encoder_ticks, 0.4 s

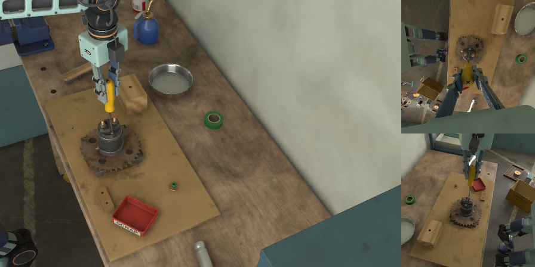R joints -5 9 -1 92 0 80 -108, 465 34 289, -1 -1 -100, 92 39 -1, 26. Torso joints 356. Camera 225 -786 1125, 35 55 -76, 89 -46 8
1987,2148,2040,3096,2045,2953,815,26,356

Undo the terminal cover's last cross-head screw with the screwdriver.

1950,2152,1998,3093,2052,2957,1396,0,356
